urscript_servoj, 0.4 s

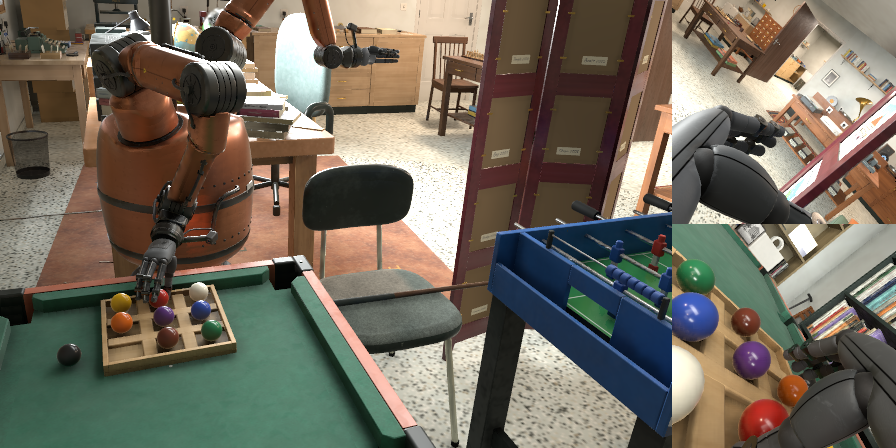R joints 16 78 -22 130 41 -87 26, 286 -409 783, 18 -43 -89, 34 -82 46, 80, tips 13 -3 104, 18 89 104, 3 89 106, -11 90 102. L joints 11 19 -43 132 2 -70 94, 386 569 1165, 96 26 2, 26 -96 8, 81, tips 13 10 103, 18 -89 104, 3 -89 105, -11 -90 102. Torso joints 181. Camera 982 -1156 1359, -37 84 -39, 91 42 5
servoj([0.2814, 1.3562, -0.3787, 2.2630, 0.7102, -1.5224, 0.4455]) # right
rq_move(3) # right
set_thumb([0.013, -0.003, 0.104]) # right
set_index([0.018, 0.089, 0.104]) # right
set_middle([0.003, 0.089, 0.106]) # right
set_ring([-0.011, 0.090, 0.102]) # right
servoj([0.1906, 0.3379, -0.7464, 2.3064, 0.0373, -1.2279, 1.6461]) # left
rq_move(0) # left
set_thumb([0.013, 0.010, 0.103]) # left
set_index([0.018, -0.089, 0.104]) # left
set_middle([0.003, -0.089, 0.105]) # left
set_ring([-0.011, -0.090, 0.102]) # left
set_torso([0.181])

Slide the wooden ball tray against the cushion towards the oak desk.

servoj([0.2760, 1.3946, -0.3549, 2.3026, 0.7381, -1.5817, 0.4858]) # right
rq_move(0) # right
set_thumb([0.012, -0.008, 0.103]) # right
set_ring([-0.011, 0.091, 0.102]) # right
servoj([0.1924, 0.3378, -0.7470, 2.3061, 0.0349, -1.2277, 1.6481]) # left
